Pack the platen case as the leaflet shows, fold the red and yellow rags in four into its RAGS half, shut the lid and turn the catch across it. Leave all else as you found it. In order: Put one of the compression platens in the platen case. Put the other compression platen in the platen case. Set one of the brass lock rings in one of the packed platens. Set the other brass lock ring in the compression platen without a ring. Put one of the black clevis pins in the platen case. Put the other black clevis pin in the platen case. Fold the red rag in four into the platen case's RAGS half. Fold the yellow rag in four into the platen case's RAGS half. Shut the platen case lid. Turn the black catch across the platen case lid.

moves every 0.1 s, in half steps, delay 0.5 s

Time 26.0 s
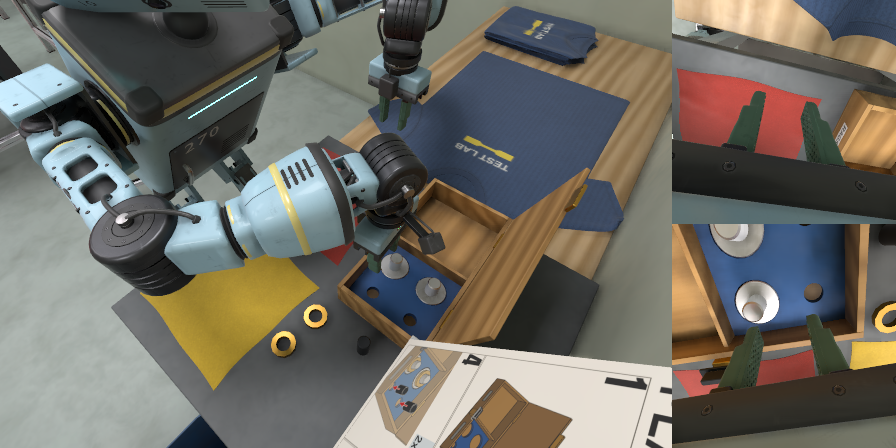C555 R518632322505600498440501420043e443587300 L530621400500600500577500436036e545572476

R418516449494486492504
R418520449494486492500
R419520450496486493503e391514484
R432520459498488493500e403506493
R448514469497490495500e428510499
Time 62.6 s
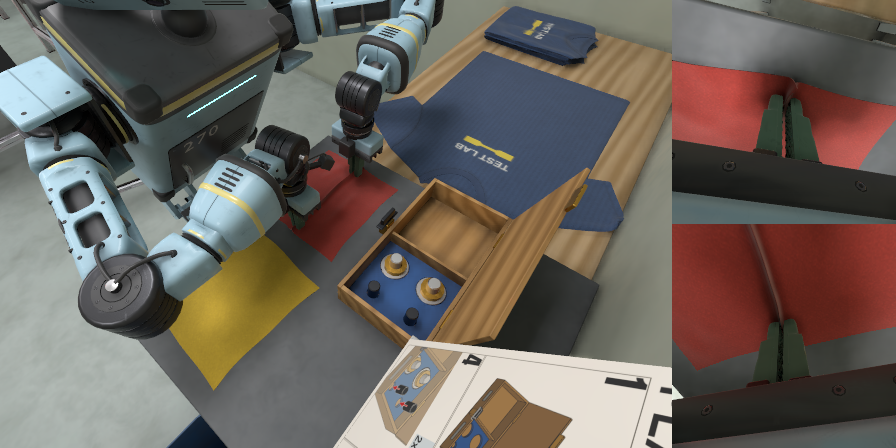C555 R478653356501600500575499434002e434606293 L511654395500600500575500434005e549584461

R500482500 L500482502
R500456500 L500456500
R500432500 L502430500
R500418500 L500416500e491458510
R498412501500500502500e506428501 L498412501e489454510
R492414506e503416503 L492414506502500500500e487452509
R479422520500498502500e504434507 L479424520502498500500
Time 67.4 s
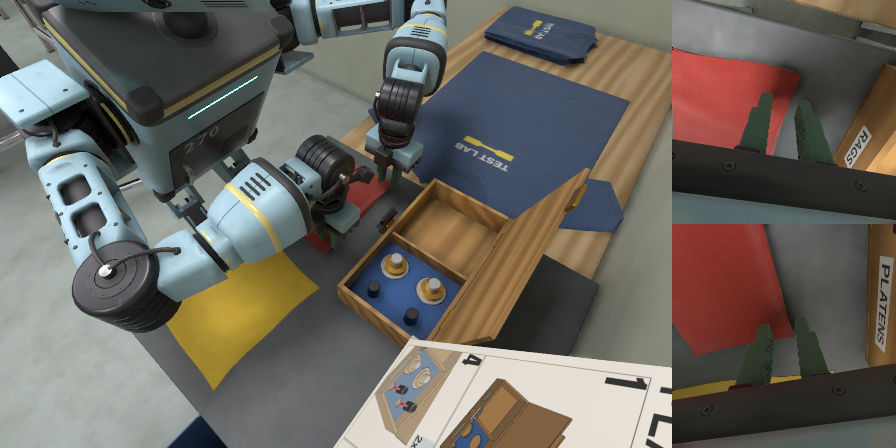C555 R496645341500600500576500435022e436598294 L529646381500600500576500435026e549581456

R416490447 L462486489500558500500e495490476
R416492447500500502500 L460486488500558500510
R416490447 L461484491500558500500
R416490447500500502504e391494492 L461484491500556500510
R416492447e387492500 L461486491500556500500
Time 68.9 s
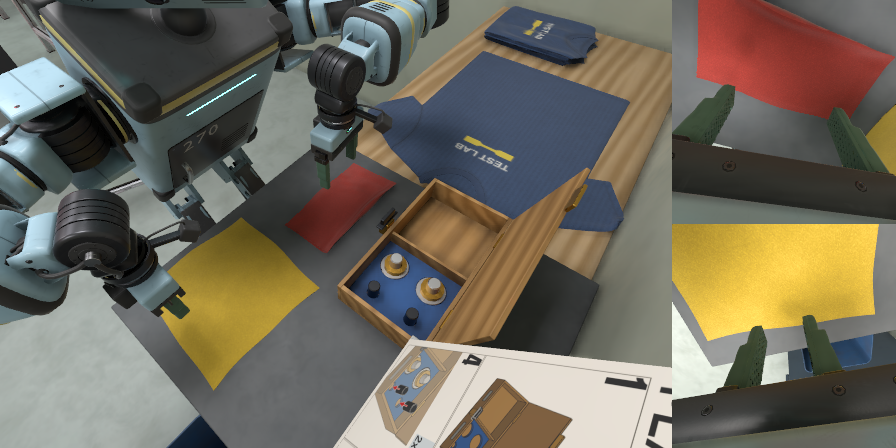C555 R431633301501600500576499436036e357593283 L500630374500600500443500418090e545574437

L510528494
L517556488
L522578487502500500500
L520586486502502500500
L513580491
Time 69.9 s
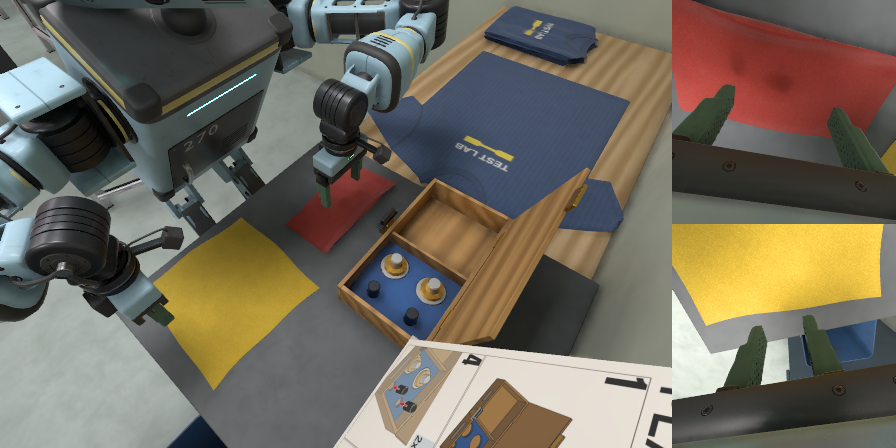C555 R428633299500600500576499436036e353593285 L502645370500600501435500424090e545584435

hold
L500512502500500500490
hold
hold
L500512500502500500497
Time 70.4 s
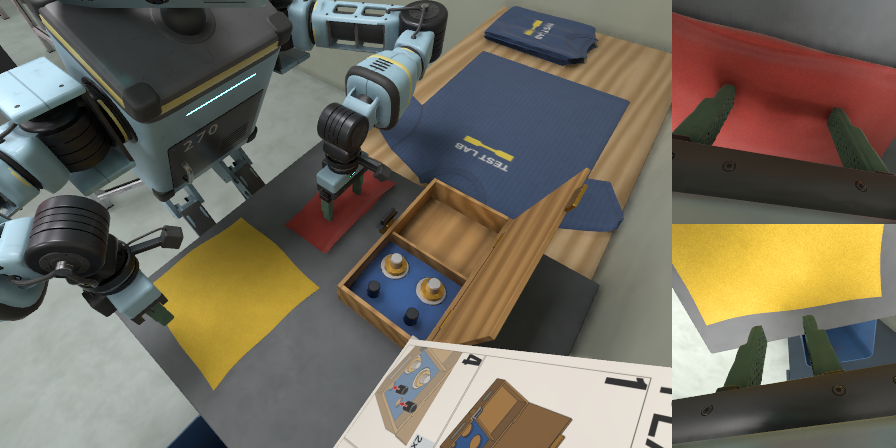C555 R427632299501600500576499436036e353593285 L503654370500600500435500424090e546589434

hold
hold
L501512502502500500490
L501512502502502500500
L501512502502502500490
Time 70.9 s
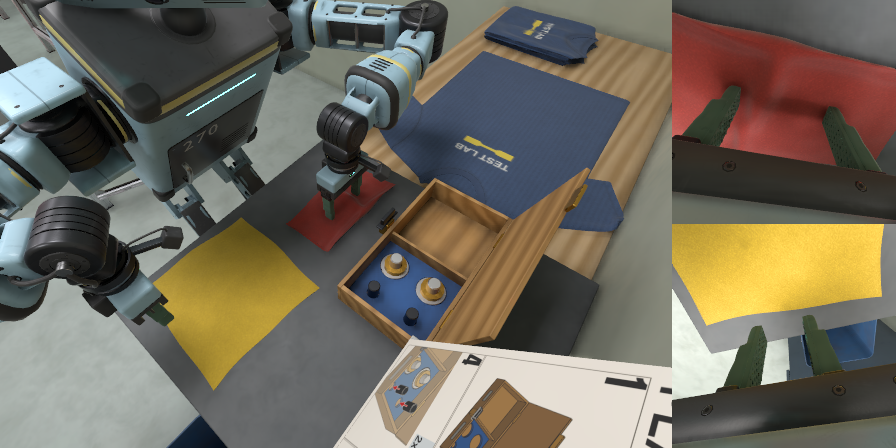C555 R427632299500600500576499436036e353593285 L503654370500600499435500424078e546589434

L501512502500500500490
L500512502500498500490
L500512502502500500490
L500512502502502500490
L500512502502500500490
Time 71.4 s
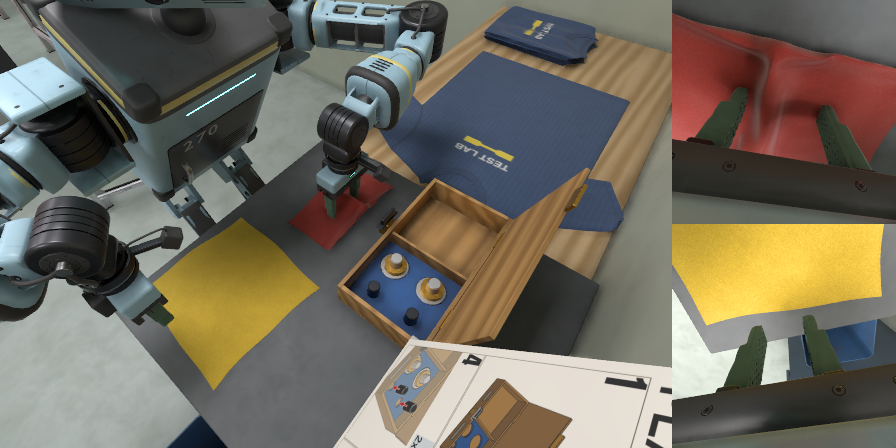C555 R427632299501600500576499436036e353593285 L503654370500600500434500424061e546589434

L501512504502498500490
L501512504502500500490
L501512502502500500490
L500512502502498500490
L499512504502500500490
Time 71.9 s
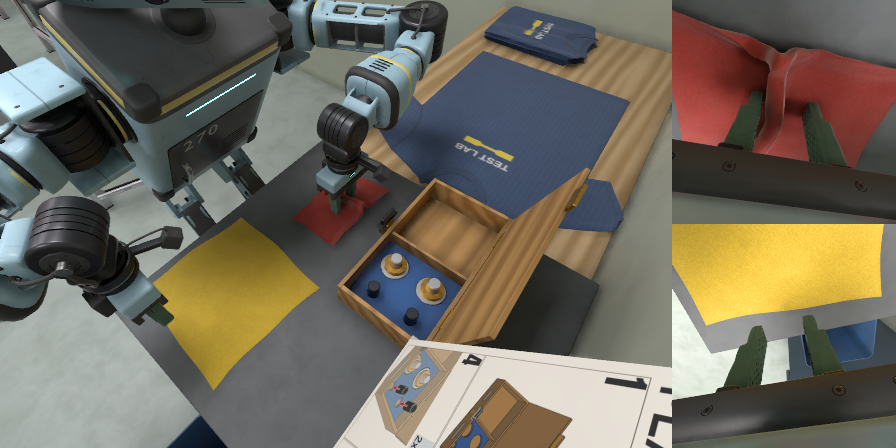C555 R427632299501600500576499436036e353593285 L503654370500600500434500425039e546589434

L501512504502502500490
L501512504502502500495
L501512504502500500495
hold
hold
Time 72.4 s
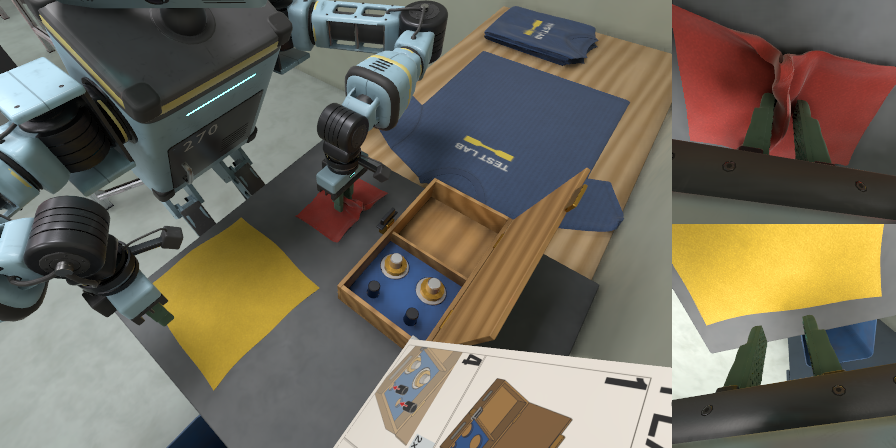C555 R427632299501600500576499436036e353593285 L503654370500600500435500424013e546589434

L501480502
L501446502502500500490
L500414500
L500398500
L502394500
L509398504500500500500e492444515
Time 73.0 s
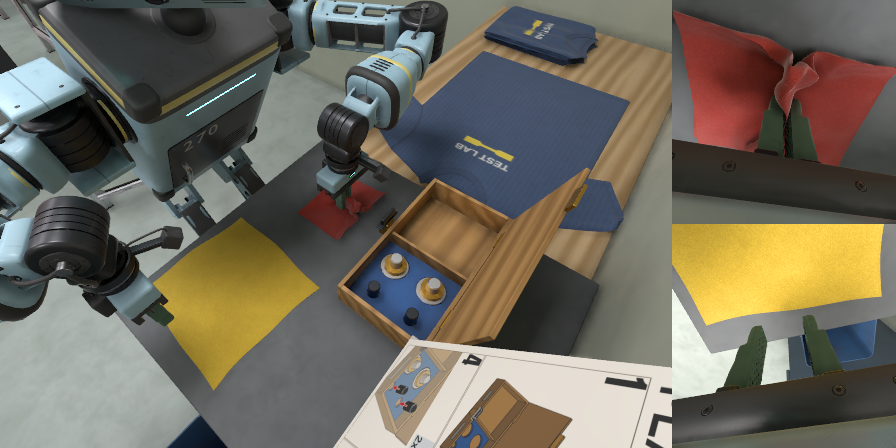C555 R427632299501600500576499436036e353593285 L503654370500600500434500425004e546589434

L533412516
L559428529
L579454540
L591478542
L598490536e510510562
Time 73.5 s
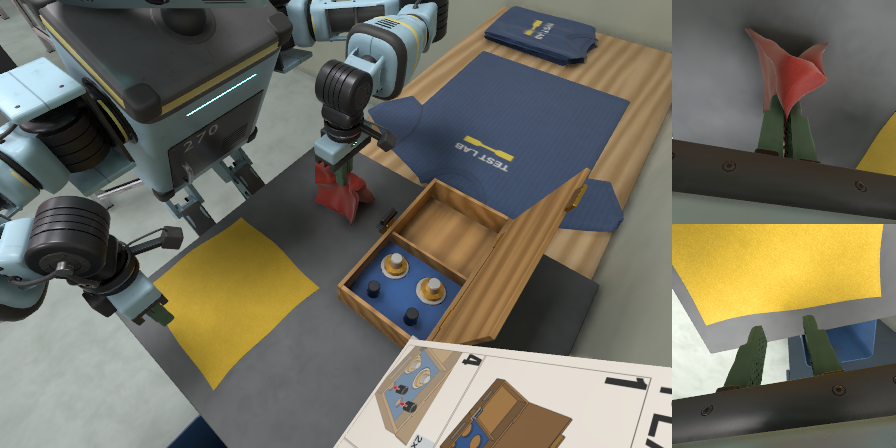C555 R428632299500600500576499436036e353593285 L503634370500600500434500424004e545579436

L601494526e505504548
L602496510
L604498496
L603502484500498498500
L603506473500498498500
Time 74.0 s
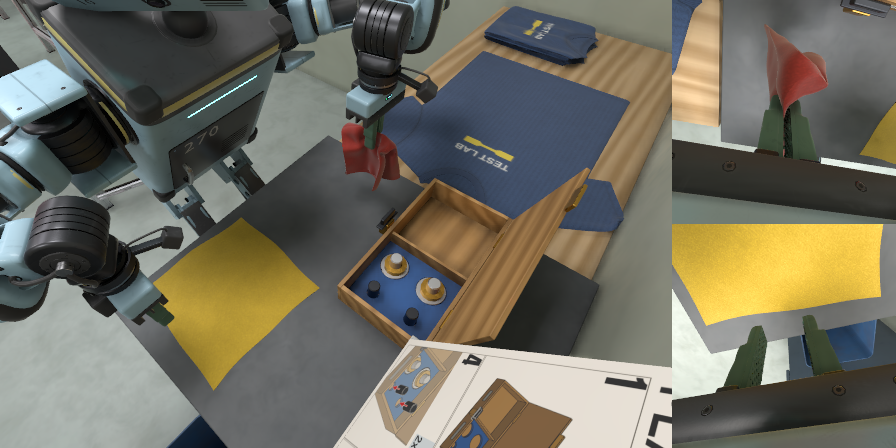C555 R428632299501600500576499436036e353593285 L517615377499600500434500425004e547573450

L601506467500498498500
L597506466
L583504471
L565504477
L534502486
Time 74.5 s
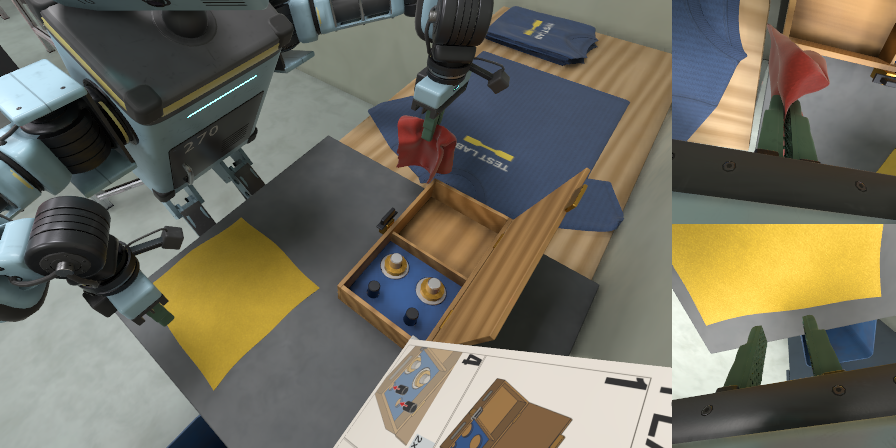C555 R428632299500600500576499436036e353593285 L548614380499600500435500424004e548576455

L510502492
hold
L498500500500498500500
hold
L500500500
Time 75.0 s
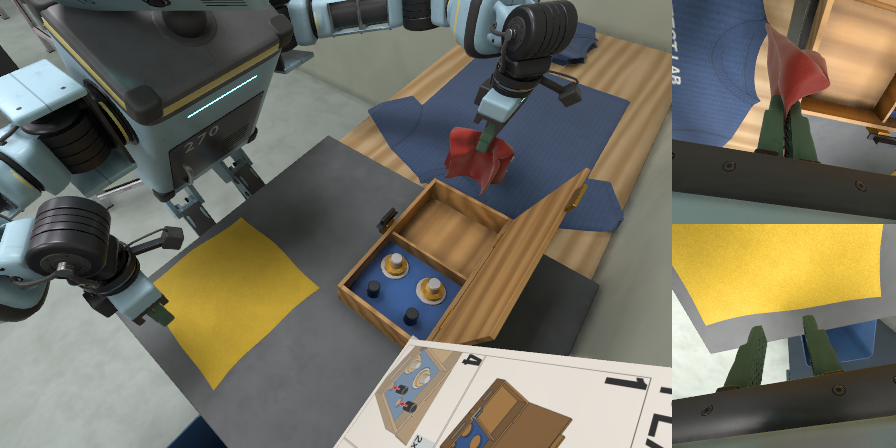C555 R428632299500600500576499436036e353593285 L573615372499600501436500424004e546577443

hold
hold
hold
hold
hold
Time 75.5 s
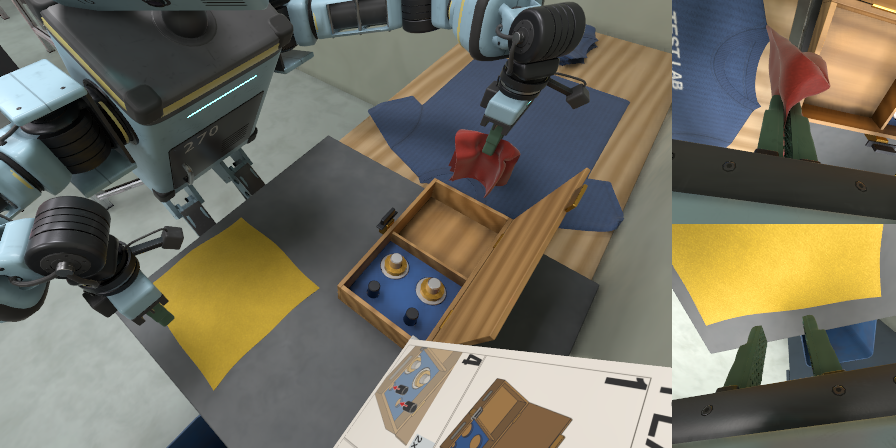C555 R428632299500600500576499436036e353593285 L574615371500600501436500423004e546577442

hold
L499504496
L492522482503500497500
L486544464508500494500
L476558447513502489500e486512447
L467562439513502487500e480512436
L457560438516500485500
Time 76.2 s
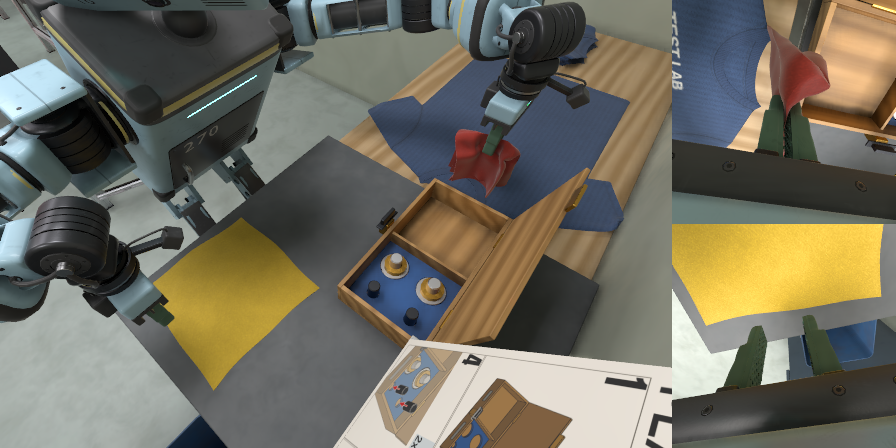C555 R428632299500600500576499436036e353593285 L574615371500600501436500423004e546577442

L453558439518500486500
L454548442513500487500
L457550448513500489500
L465546459510500492500
L471542466508500494500
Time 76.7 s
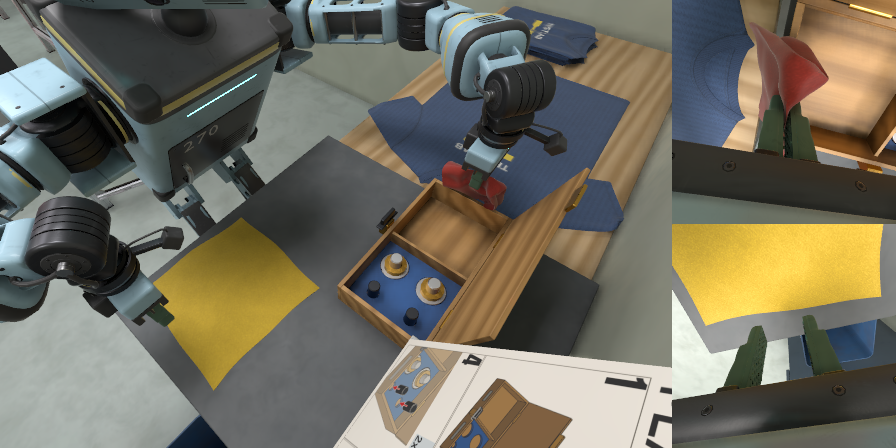C555 R427633299500600500576500436036e353593285 L567629359508599510436513424004e543580430

L478534472
L482530479500500498514
L490518489500502500500
L497506495500504500500
hold
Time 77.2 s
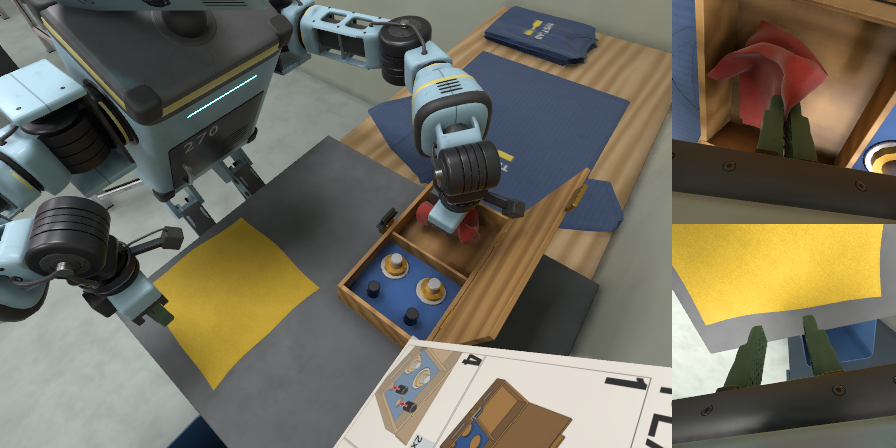C555 R428632299500600500576499436036e353593285 L556642345518596523439529427004e534586410

L500500500
hold
hold
hold
hold
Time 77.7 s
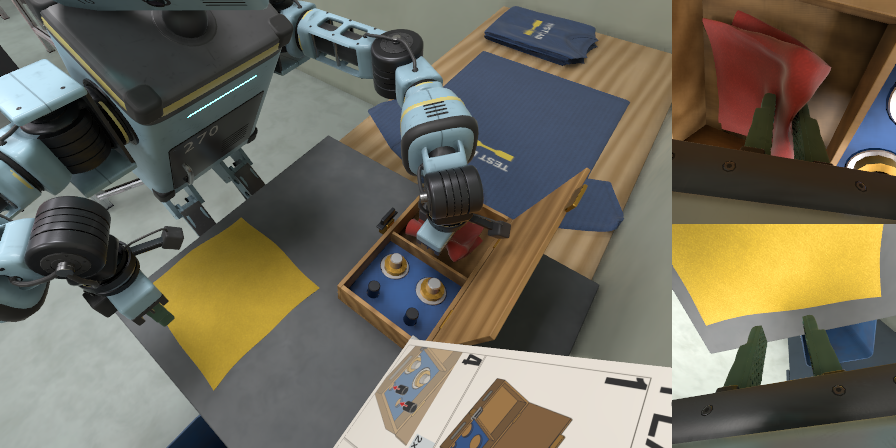C555 R428632299500600500576499436036e353593285 L553648341520595523438531428018e530590405

L492486490502498500500
L482472479502496500500
L477456474
L481444477498498501500
L487436485488500507500
L495436495480500514500
L502442500482500516500
L502454500487500513500
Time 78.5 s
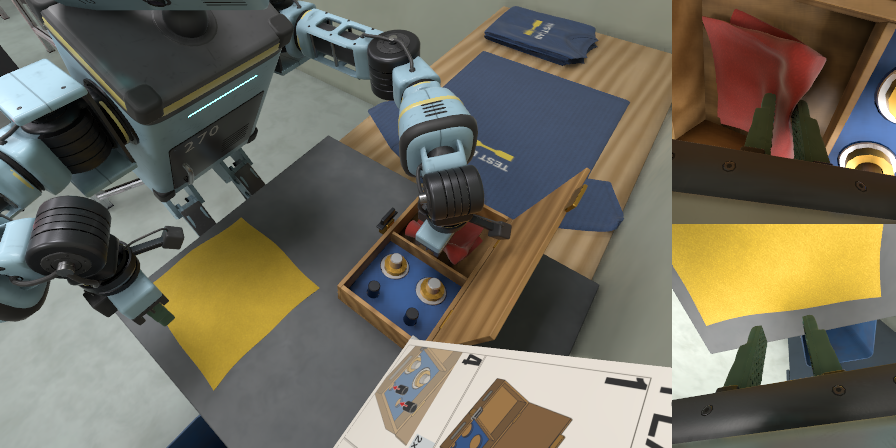C555 R428632299500600500576499436036e353593285 L551645339519595524439531427018e527589402

L500476500492500506500
hold
hold
L500500500
L494500499500498500503
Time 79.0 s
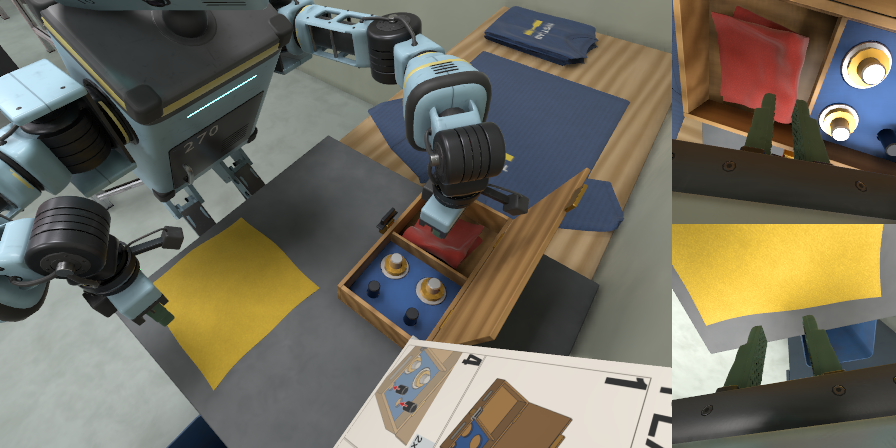C555 R428632299500600500576499436036e353593285 L548628336511598513437517424018e528581404

R502500499500506500500 L467502498498484500500
R502498499502512500500 L438506500496468499500
L416508500496456499500
L401508501496450501504
L393510501496448501500
L393510501496446501500e495494495
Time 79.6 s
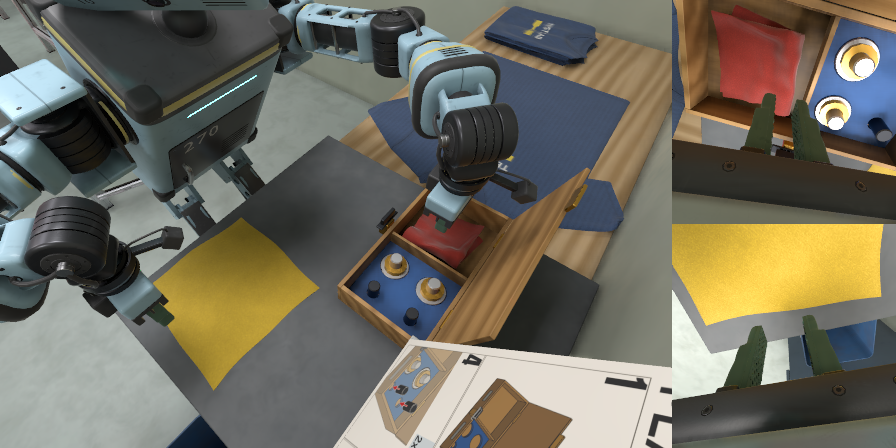C555 R428632299500600500576499436036e353593285 L548625336508599510437513423021e529580406

L393510499496444501500
L395510500496444501505
L395510500494446501500
L395508500494446499500
L395508500496446501500
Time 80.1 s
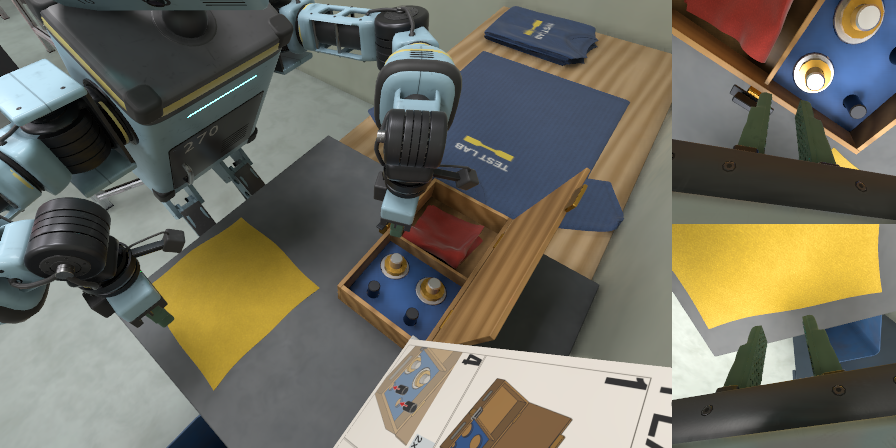C555 R428632299500600500573500432036e354593285 L525627336505600508472509404025e531580408

L396510498496446501505
L396510498494446501500
L400510499494448499500
L414508500496454499500
L434506501498464501500
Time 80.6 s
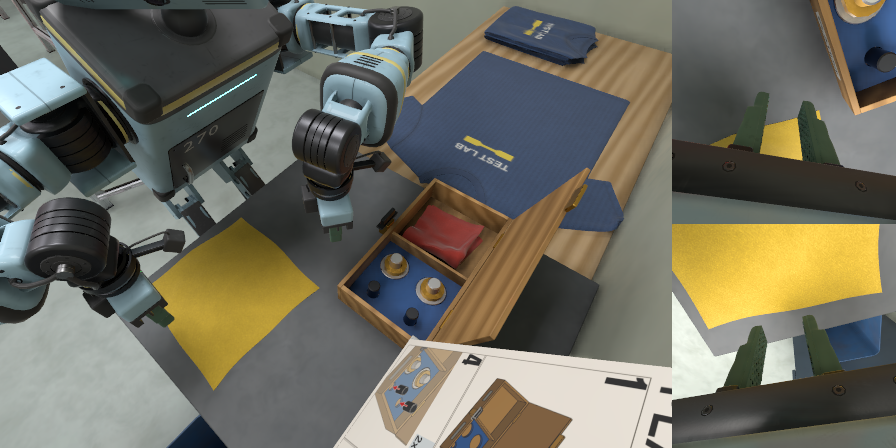C555 R428632299500600500573500432036e354593285 L495630336502600505524504403030e527579404

L463502499498480501500
hold
L500500500
hold
R500504500 L500504500
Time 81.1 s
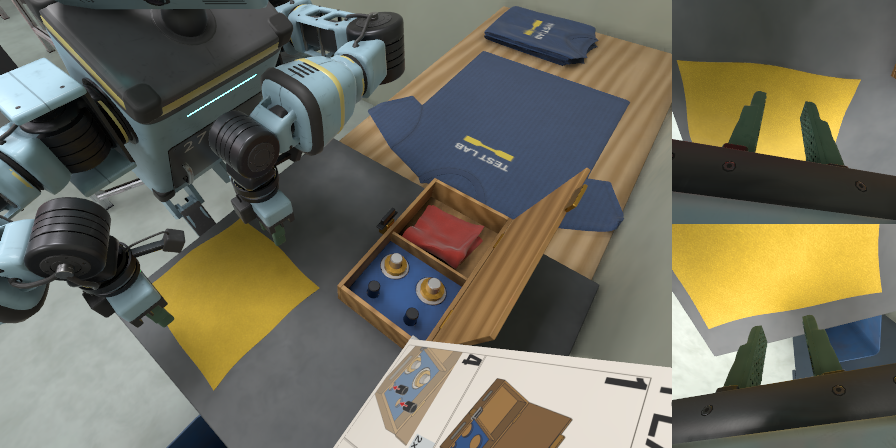C555 R428632299500600500573500432036e354593285 L468633336501600501566500425035e517577395

R501524502500502500500 L502524500
R503548505 L503548503502502500500
R505566505498502501500 L505568505
R505574505 L503578505
R501566504500502500500 L501570502
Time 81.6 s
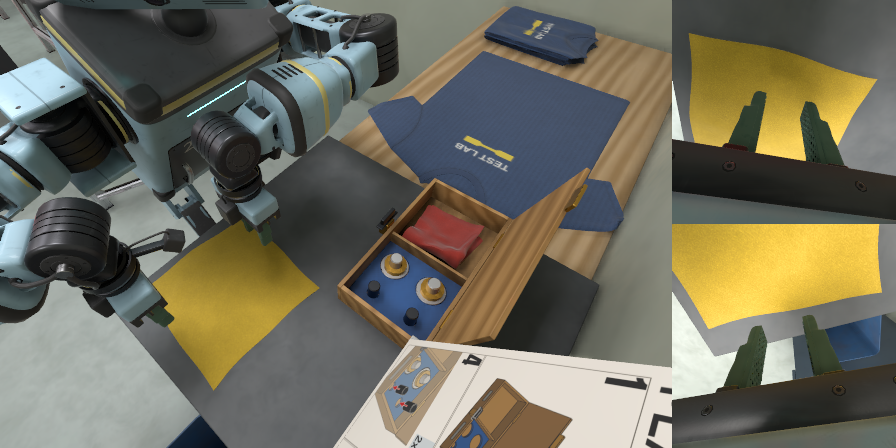C555 R428632299500600500573500432036e354593285 L463633336500600500573500431035e515577394

R500552502 L500552500
R500530502 L500530500
R500514502 L500514500
R500506500 L500508500
hold
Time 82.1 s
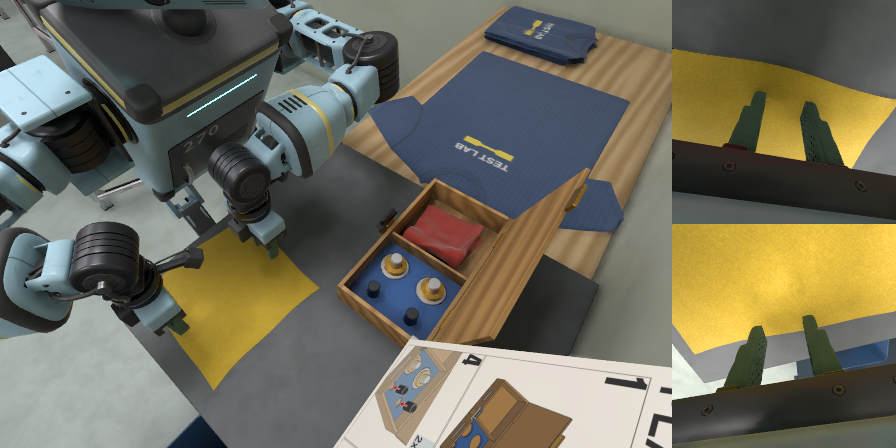C555 R429648300499600500572500430036e354596284 L464649337500600501572501431035e517584393

hold
R500506500500502500490 L500506500500502500490
R500506500500502500490 L500506500500504500490
R500506500500500498490 L502506500502502500490
R500506498500498498490 L502506500502498500490
R500506498500500500490 L500506500500500500490
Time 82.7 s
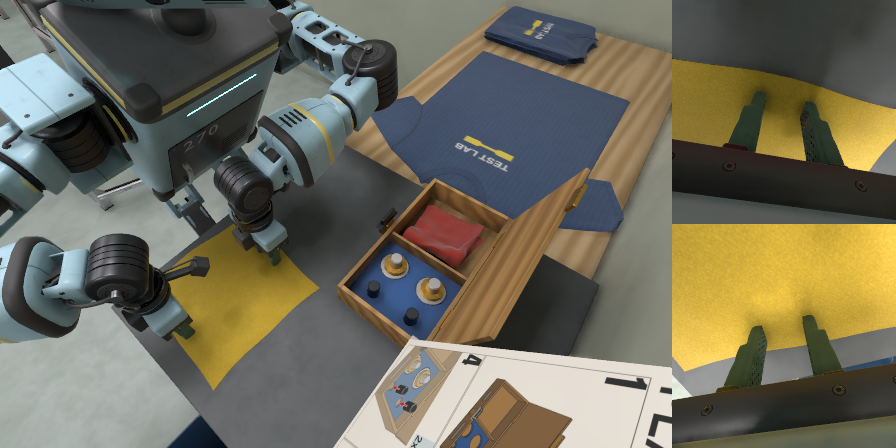C555 R429653300499600499571500430036e354598285 L464654337500600500572500431035e517588393

R500506498500502500492 L500506500500502500492
R500506498500502500493 L502506499500502500495
hold
hold
R500476500 L500478500
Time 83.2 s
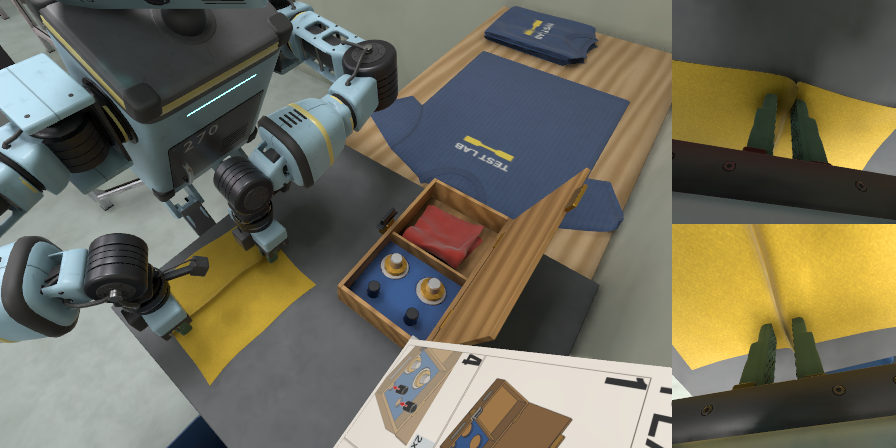C555 R429653300500600499571500430017e354598285 L464654337500600500571500430015e517588393

R500444498 L500448500
R500418498500500500495 L500418500500500500495
R502406500 L504406501
R519406507 L517406506
R538418513 L534416514
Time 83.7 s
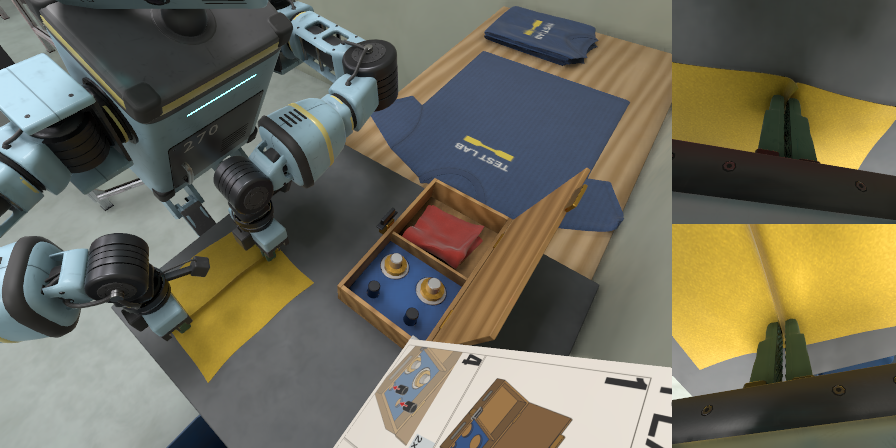C555 R429653300500600499571500429005e354598285 L464654337500600500571500429003e517588393

R564444524502498500500 L559442527500496500500
R584468535502496500500e605482476 L579468538502494500500
R594482539500494500500e613486482 L587482541502494500500
R596486537500494500500e613488492 L589486542500496500500e554498566
R594488537500494498500e605480500 L589488542500496500500e550496567
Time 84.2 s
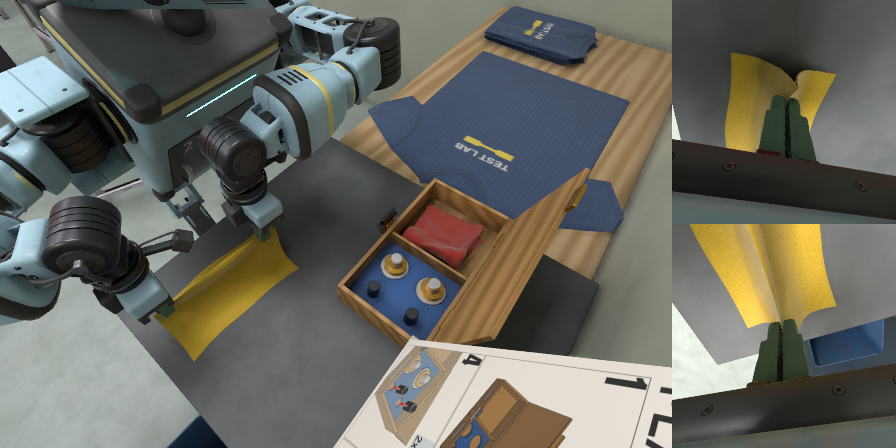C555 R430632301500600499571500429002e358594283 L465633337500600500571500429002e517578395

R594488537500496498500e599468509 L589486542500494500500e545498568
R592490536500496500500e597476515 L589490542502494500500e539500567
R590488536500494498500e594484520 L587488541500496500500e533502561
R577492531e577488521 L572490534500496500500e526504554
R558494522500498498500e557484520 L556492526
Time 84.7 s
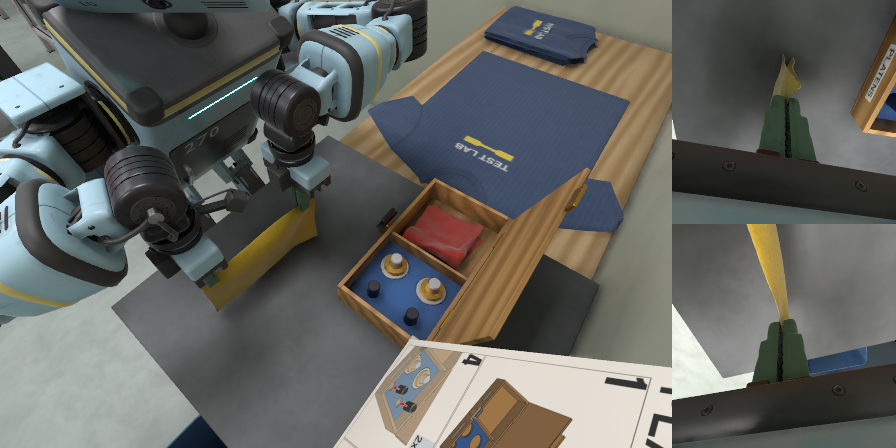C555 R452622309499600500573501432002e386590278 L486623347500600500573500432002e531574410

R532496512e528486511 L530496513500498498500
Re507490506 L509500504
hold
R499500498500498500500
hold
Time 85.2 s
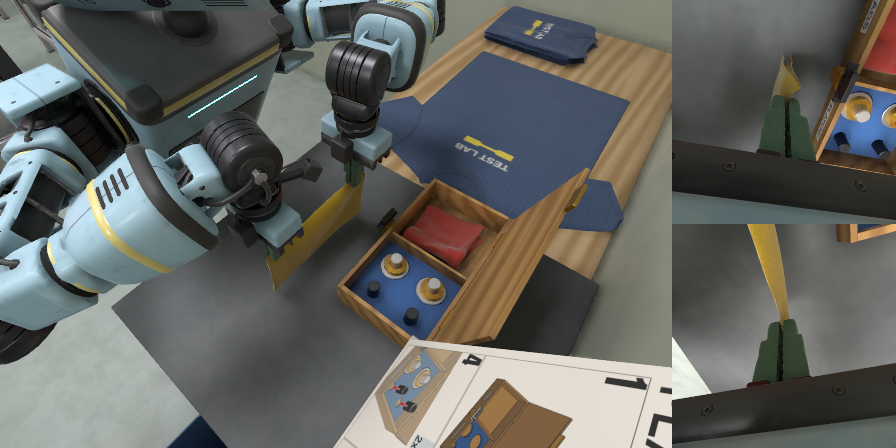C555 R476619319499600500576501435002e412584282 L509620358499600500576501435002e541575428

R500500500
hold
hold
hold
hold
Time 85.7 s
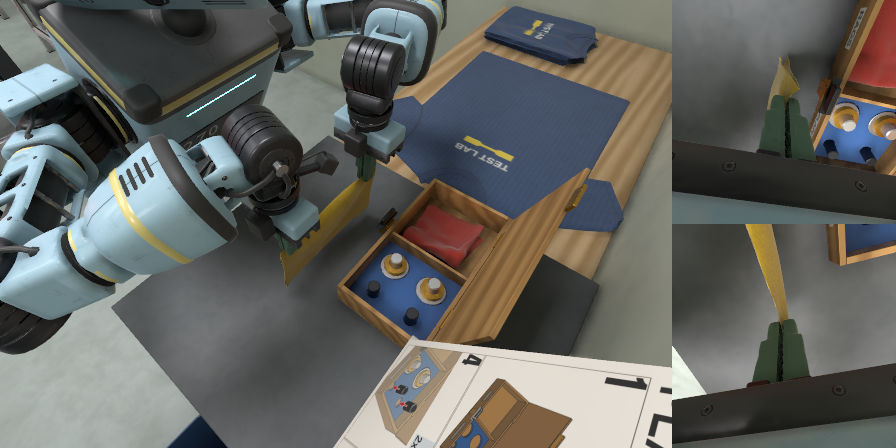C555 R480618320500600500577500436002e415582284 L513619359500600500577500436002e542574431

hold
hold
hold
R489522512 L487522509
R476544523 L474546521
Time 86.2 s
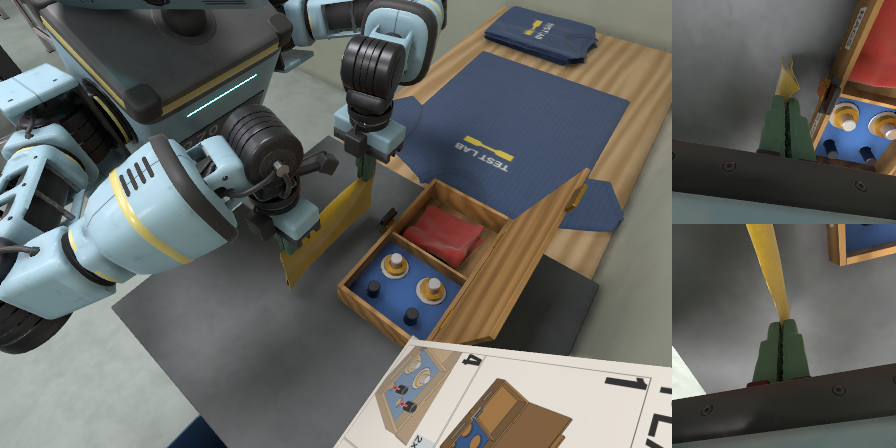C555 R480618320500600500577500436002e415582284 L513619359500600500577500436002e542574431

R463560532 L462560530
R453566540 L454566538
R448568545 L448568543
R448564545 L447564543
R448556543 L449558541
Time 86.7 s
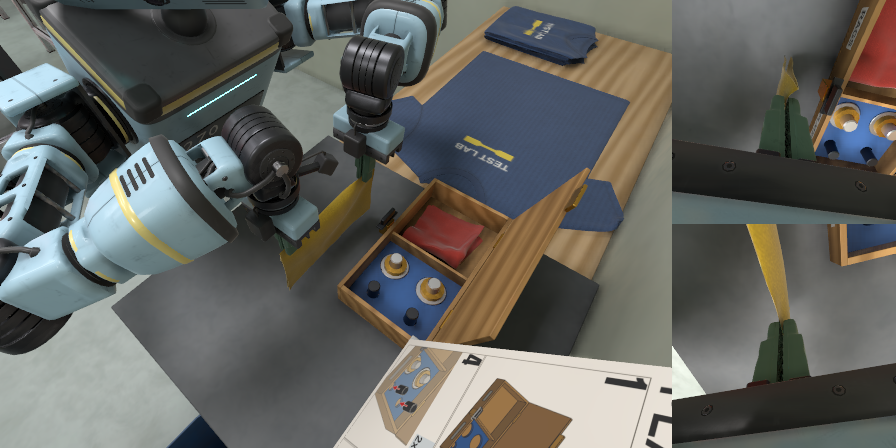C555 R480620321500600500577500436002e415583283 L512621360500600500577500436002e543575431

R451550542502500500500e487520495 L451550540
R456546539 L456544537e502516499
R459538533 L459540533e499514494
R467530527 L467530527
R474522521500500500520 L474522521500500500520
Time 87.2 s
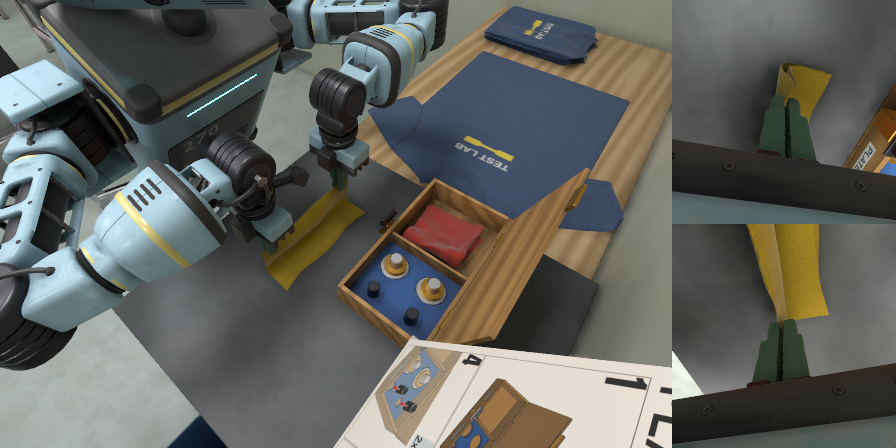C555 R467638332500600500577500436002e410592281 L499639370500600500577500436002e545583433

R487512511 L487512511500502500500
R495504505500502500500
hold
hold
hold
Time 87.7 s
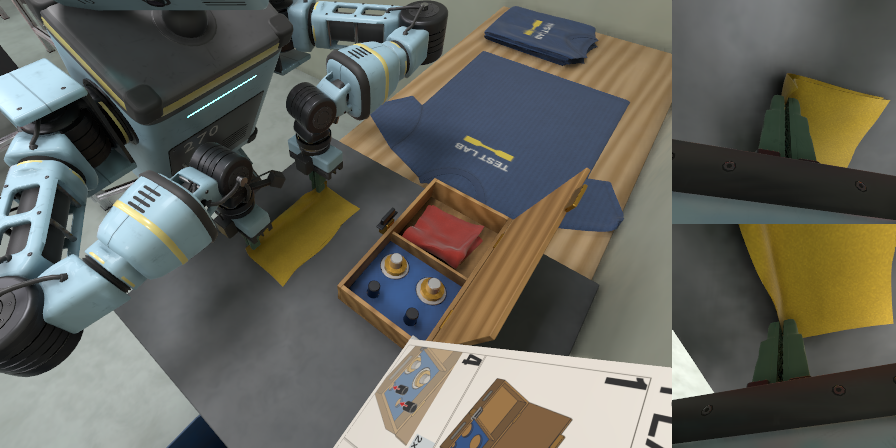C555 R456650341500600500577500436002e408598281 L488651380500600500577500436002e545589432

R500474498 L500472500
R500446492500500502503 L499444496500502500505
R493438470 L495440486500514500500
R486444445500500500505 L489452479500526500513
R481456425 L487470476500540500500
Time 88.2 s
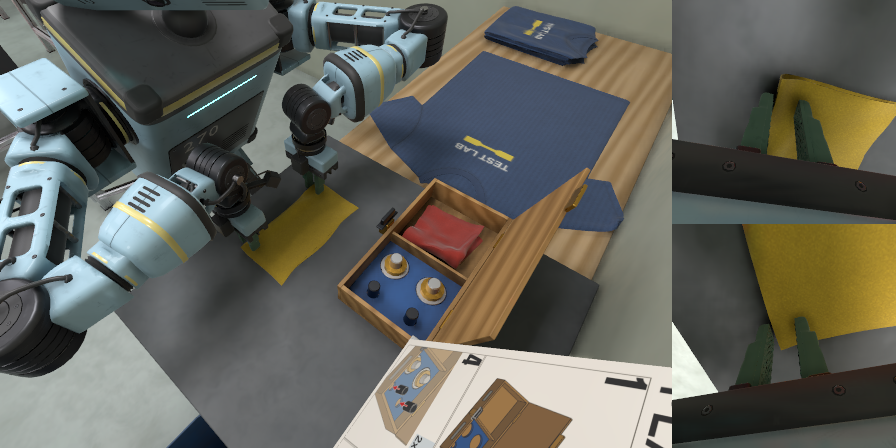C555 R454651343500600500576500435022e408599281 L486652381500600500576500435022e545589432

R477468416500500500504 L491484479500552500510e491490479
R476474412 L491488477500558500500
R475476416500498502500e418492499 L488486474500558500510
R480480427e440492502 L484486472500556500500
R484484445e456494504 L485486470500558500509
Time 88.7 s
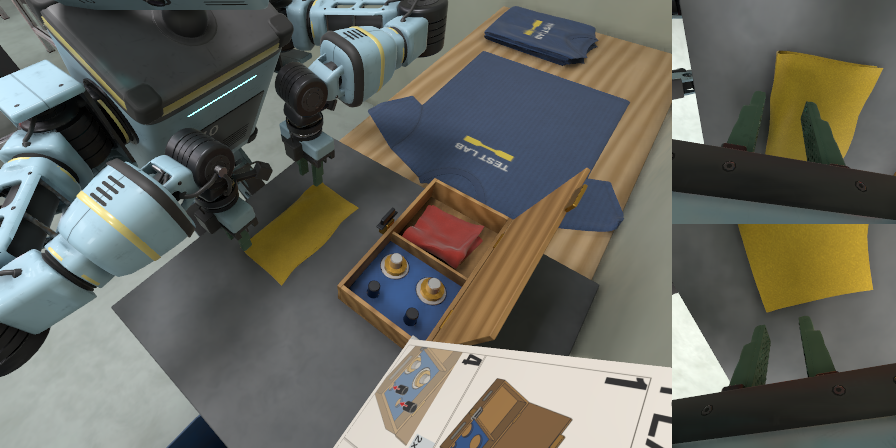C555 R452638334500600500576500435029e402592279 L485640378500600500567500425036e544583430

R492492471 L487486470500558500500
R498498491498500500503 L487486470500558500510
L485488470500558500500
L485484470500556500509
L485486470500556500500
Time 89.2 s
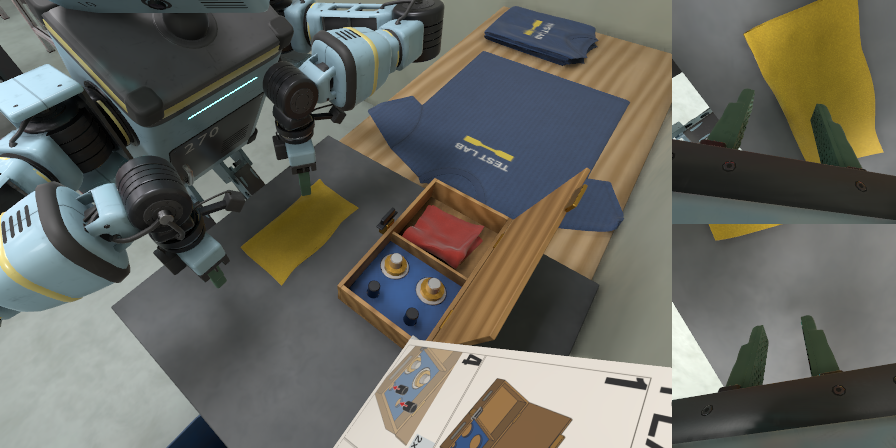C555 R446631313499600501577501436033e380590278 L481636371500600500518500402063e541582423

L486488472500556500506
L489488477500548500500
L492490482500536500500
L496496491500518500500
hold
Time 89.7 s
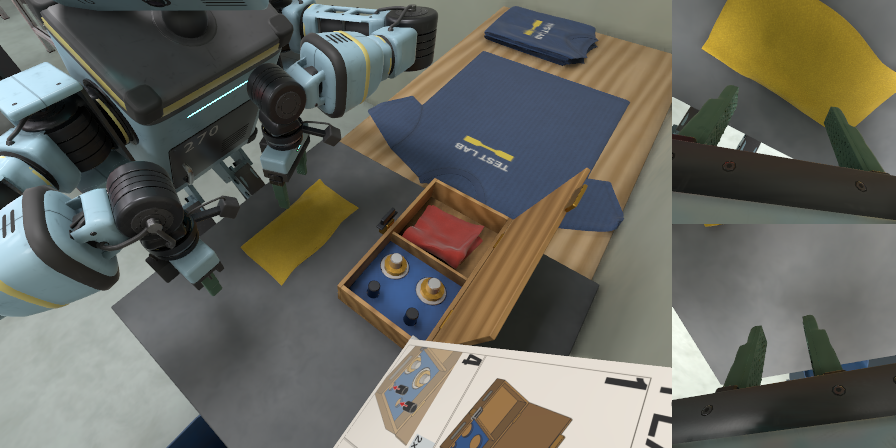C555 R445631311500600500577500436036e377590279 L477632363500600500464500407084e536582414

L500500500
hold
L500504498
L505528495498502500500
L514556491
